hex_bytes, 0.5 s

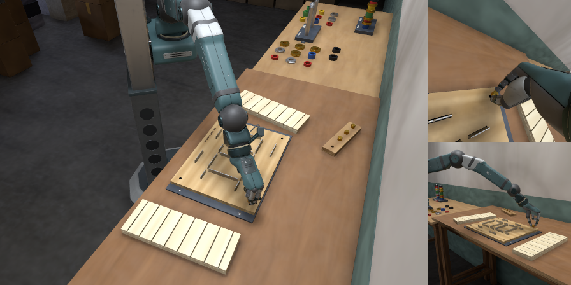R 102 721 573, 0 100 0, 34 0 -94, 2, tips 15 34 124, 16 59 125, 7 44 63. Base. Camera 769, 0 66 75, 100 0 0

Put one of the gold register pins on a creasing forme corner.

7FF803871800800800FFF800800800800800800800800800800800800
